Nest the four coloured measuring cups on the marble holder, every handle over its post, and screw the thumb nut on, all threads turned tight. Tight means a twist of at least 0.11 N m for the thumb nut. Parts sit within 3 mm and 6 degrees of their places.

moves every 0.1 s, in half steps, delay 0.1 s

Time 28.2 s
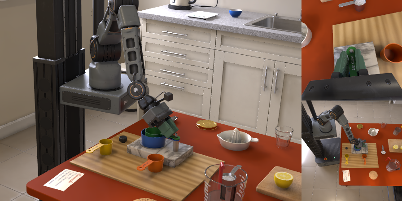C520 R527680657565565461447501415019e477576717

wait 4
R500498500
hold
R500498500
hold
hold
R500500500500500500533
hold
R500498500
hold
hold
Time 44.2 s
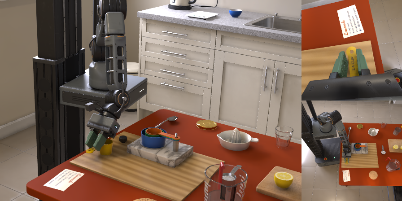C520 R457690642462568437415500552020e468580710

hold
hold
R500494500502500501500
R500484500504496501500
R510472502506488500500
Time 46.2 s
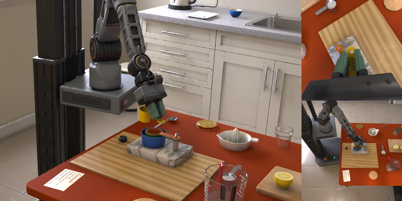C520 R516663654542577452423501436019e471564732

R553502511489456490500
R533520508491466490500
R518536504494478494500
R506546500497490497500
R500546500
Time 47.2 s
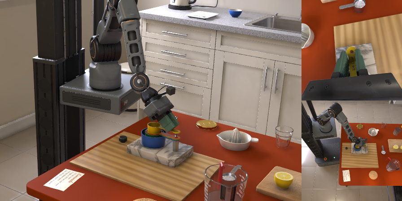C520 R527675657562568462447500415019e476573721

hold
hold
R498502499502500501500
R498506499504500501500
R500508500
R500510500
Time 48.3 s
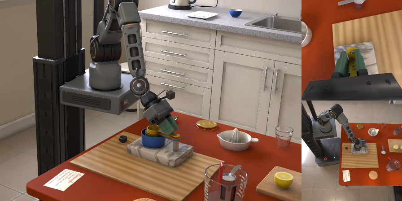C520 R527679656562569463447501415019e477574719

R500508500
R500500500
hold
hold
hold
hold
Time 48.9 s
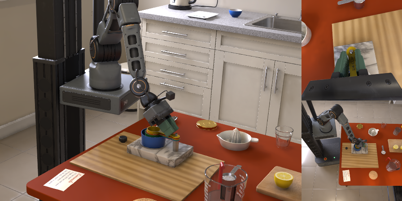C520 R527679656562569463447501415019e477575719

hold
R500498500
hold
R500498500
hold
hold
R500500500500500500534
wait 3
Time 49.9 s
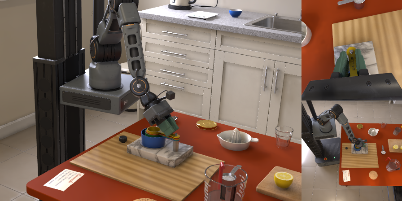C520 R527679656562569463447501415025e477575719

hold
hold
hold
hold
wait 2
R500498500500500500460
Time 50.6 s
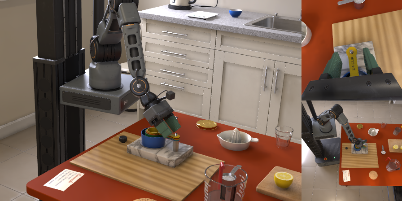C520 R527679656562569463447501415053e477575719

hold
hold
hold
hold
hold
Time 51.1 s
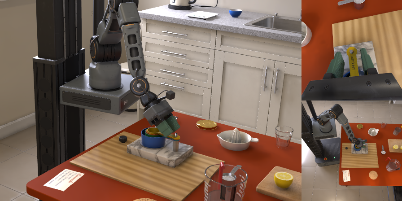C520 R527679656562569463447501415037e477575719

hold
hold
hold
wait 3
R502500501502500501500
R502498501504500501500
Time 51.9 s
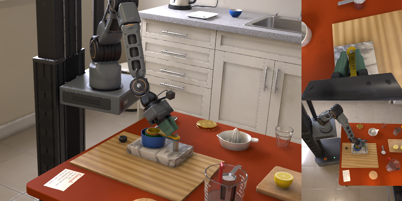C520 R527679656562569463447501415018e477575719

R502500501505500504500
R500504500
R500506500
R500500500
hold
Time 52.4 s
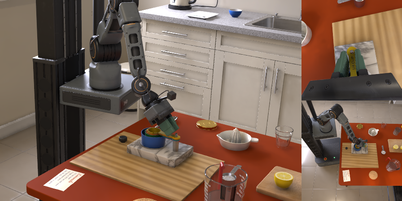C520 R527679657561571464447502415018e477575719

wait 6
R500498500
hold
R500498500
hold
hold
R500500500500500500534
hold
hold
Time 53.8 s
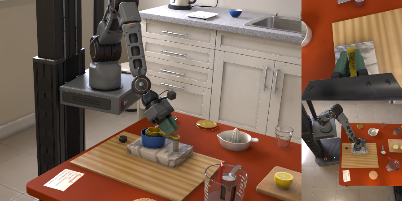C520 R527679657560571465447503415018e477574719

hold
hold
hold
hold
hold
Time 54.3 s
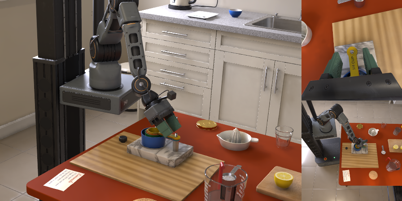C520 R527679657560571465447503415052e477574719

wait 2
R498494499498500499514
R495486502498504499500
R487476508501516503500
R474470512503526503500
R456470522506536506500
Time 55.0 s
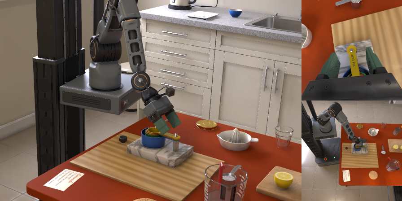C520 R525675658557572460441502419066e476572722

R440476531511540510500
R430484541513542511500
R425492543516544510500
R424500545519546511500
R423504547522546510500
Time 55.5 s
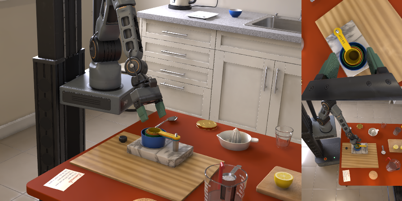C520 R508670667533581451415503448066e471563736

R427514544524546509500
R432526541527544508500
R444544537531542507500
R454558534536540507500
R460570528537538505500
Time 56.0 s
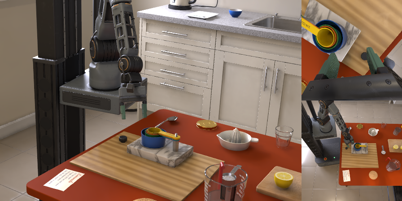C520 R490677678509593464401505487066e467560740

R465574526535538502500
R472568524533538502500
R479556518531534503500
R487540512525530501500
R493524508520524499500
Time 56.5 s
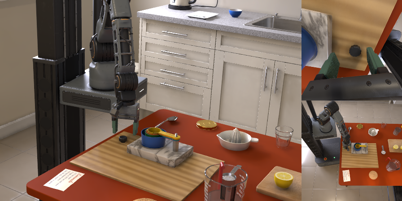C520 R483694684500600493402501521066e470568725

R496510505511514500500
hold
hold
R494518498498500499460
R491534495500500500460
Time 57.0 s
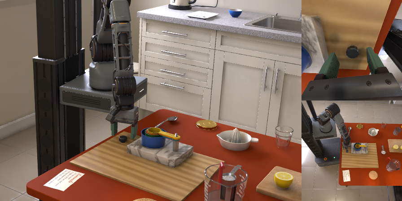C520 R482697685500600500405500530066e471571721

R493528495500500500460
hold
R499500502500500500460
R500500500500500500460
R500500500500500500460
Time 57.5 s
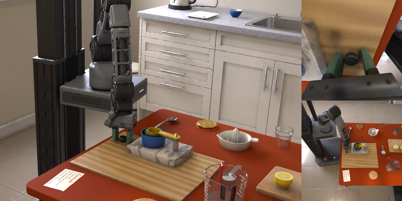C520 R481701684500600500405500530040e471574717

R500498500500500500465
hold
R500500500
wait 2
R500492500
R501482498500498500500
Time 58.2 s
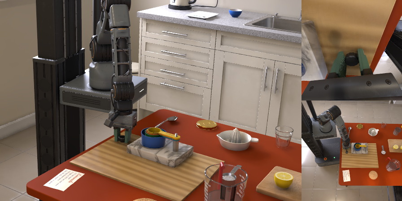C520 R481701684500600500405500530030e471574717

R506462496502494501500
R513444494504488501500
R521422489502486501500
R530410483502484501500
R539408476502482501500
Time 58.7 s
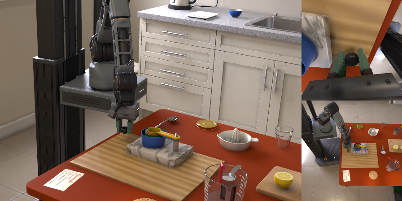C520 R483689683499600501403499523030e469568725

R547416470502480501500
R560434462501480498500
R573456456501480498500
R584480450501478498500
R593494442499478497500
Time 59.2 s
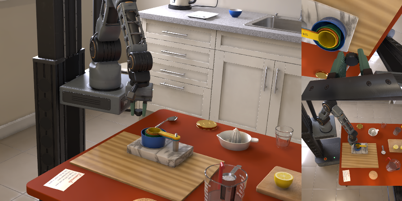C520 R497670674499600502400499505030e472565732

R598502442497480497500
R596508441497480497500
R585514448497482497500
R571518456496484499500
R551514470498486499500
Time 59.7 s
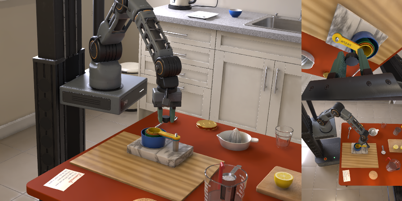C520 R522670659501600500401501487030e484576720

R533510480500488500500
R514506490
R503504497500498500500
hold
hold
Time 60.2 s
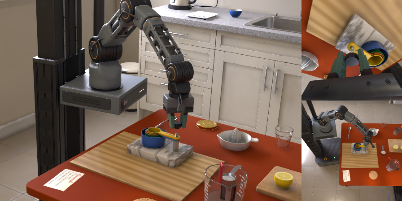C520 R530673654501600500402501478030e489582716

hold
R499502497
R499506496
R499508496
R499508496
R499506496
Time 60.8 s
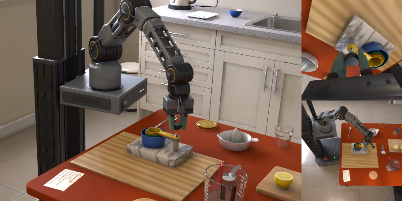C520 R530674654500600500402501478030e489583716

R501508496
R501508496
R501508496
R500506500
R499506504
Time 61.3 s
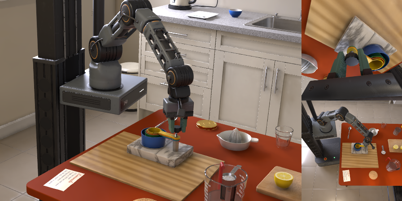C520 R530676653500600500402500478030e489585714

R499508508
R499508508
R499508508
R500506506
R500504506
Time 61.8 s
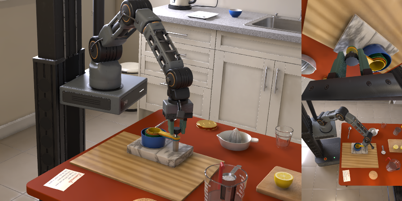C520 R529678654501600500402501478030e490585715

R500498500
R500498500
hold
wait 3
R500504500
R500508500
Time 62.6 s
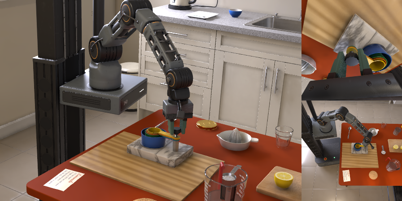C520 R529678654501600500402501478030e490585715

R501512498
R501510498
R500506500
hold
hold
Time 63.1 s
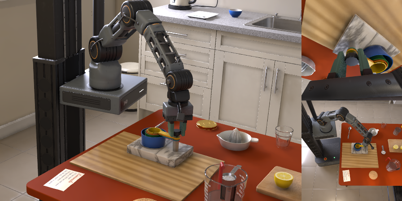C520 R529680654500600500402500478030e490586714

R500504500500544500500
R500504500500590500500
R500504500502610501500
R502504501502610501500
R502502501502610501500
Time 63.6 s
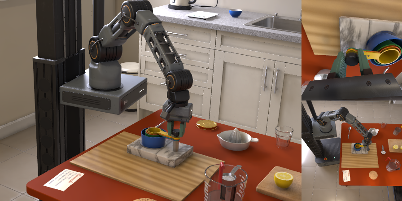C520 R529680654500600500408500539030e490586714

R502502501502612501500
R503502499502612501500
R503502499502610501500
R503502499502612501500
R503502499502612501500
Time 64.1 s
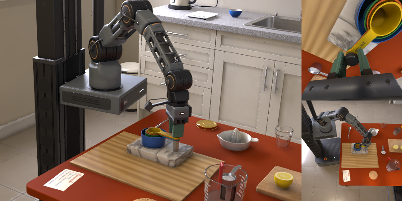C520 R529680654500600500485500599030e490585714

R503502497503612499500
R503502497503610499500
R503502497503610499500
R503502497501612498500
R504502495501612498500
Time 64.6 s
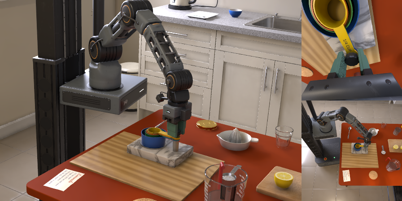C520 R529680655500600500576500565030e490585714

R504502495501610498500
R504502495501612498500
R502502494501612498500
R502502494501612498500
R502502494501610498500
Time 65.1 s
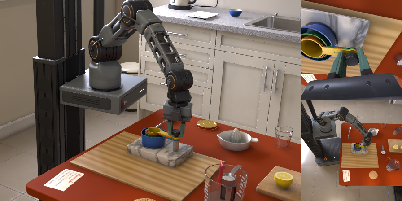C520 R529680655500600500595500469030e490585714

R499502496501610498500
R499502496498612499500
R499502496500612500500
R499502496500612500500
R499502497500612500500
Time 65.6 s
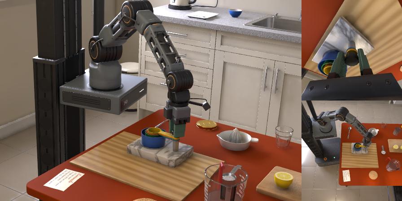C520 R530680654500600500524500403030e490586714

R499502497500612500500
R499502497500610500500
R498500499500602500500
R498500499500566500500
hold
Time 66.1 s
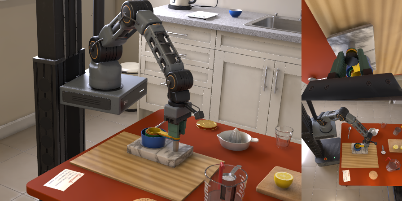C520 R530680654500600500434500425030e490586714

R498500499500504500500
hold
R498500499500500500510
hold
hold
hold
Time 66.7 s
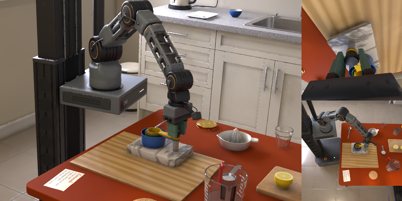C520 R529680654500600500430500429038e490586714

R500500500500492500500
R502500501500452500500
R500500500500410500500
R500500500500392500500
R500500500500388500500
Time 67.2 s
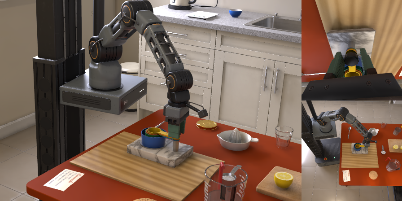C520 R529680654500600500467500406040e490586714

R500500500500388500500
R500500500500388500500
R500500500500386500500
R500500500498388499500
R500500500498388499500
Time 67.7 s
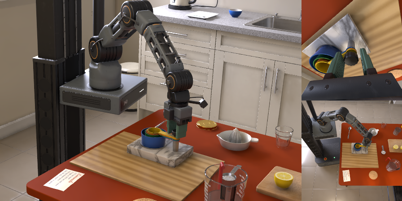C520 R529680654500600500565500424040e490586714

R500498500499388502500
R500498500499388502500
R500500500500386500500
R500500500500388500500
R500500500500388500500
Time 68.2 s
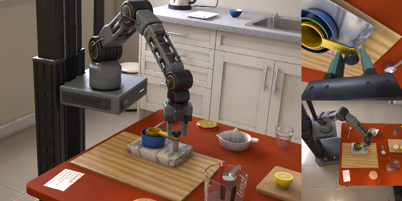C520 R529680654500600500598500518040e490586714

R500500500500388500500
R500500500500388500500
R500500500500388500500
R500500500498386499500
R500500500498388499500
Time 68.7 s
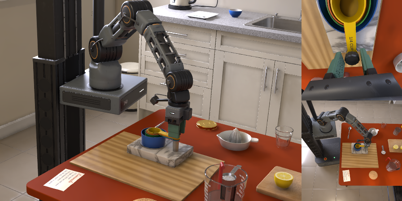C520 R530680654500600500535499594040e490586714

R500500500499388502500
R500500500499388502500
R500500500500386500500
R500498500500388500500
R500500500498388499500
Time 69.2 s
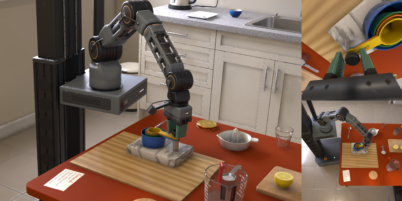C520 R529680654500600500436500577040e490586714

R500500500498386499500
R500500500500388500500
R500498500500388500500
R500500500500396500500
R500500500500434500500
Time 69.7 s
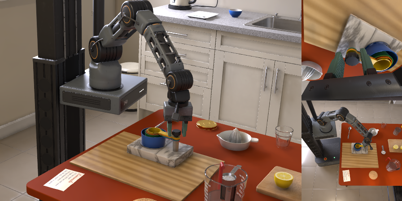C520 R530680654500600500401500484040e490586714

R500500500500476500500
hold
hold
R500500500500500500460
hold
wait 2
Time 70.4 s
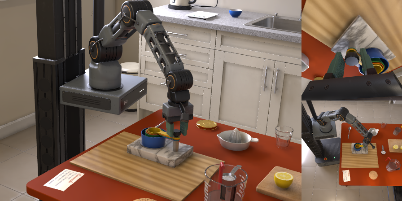C520 R529680654500600500406500465038e490586714

hold
hold
R500500500500508500500
R500500500500546500500
R500500500500588500500
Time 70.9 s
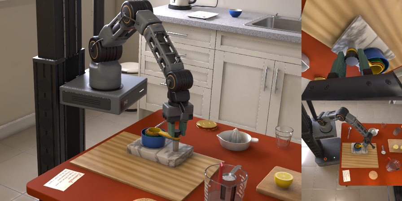C520 R529680654500600500406500467030e490586714

R500500500500608500500
R500500500500612500500
R502500501500612500500
R502500501500614500500
R502500501500614500500
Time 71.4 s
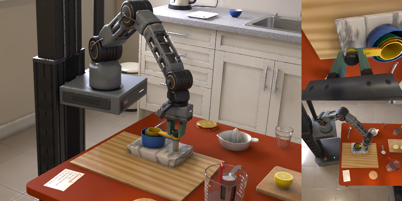C520 R529680654500600500417500556030e490585714

R503500499500612500500
R503500499501612498500
R503500499501612498500
R503500499501614498500
R503500497501614498500
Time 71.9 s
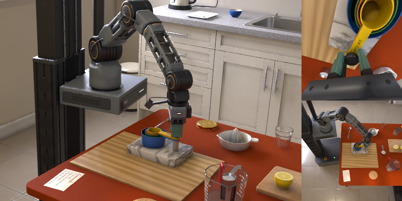C520 R529680654500600500507500600030e490585714

R503500497503612499500
R503500497501612498500
R503500497501614498500
R503500497501614498500
R503500497501612498500
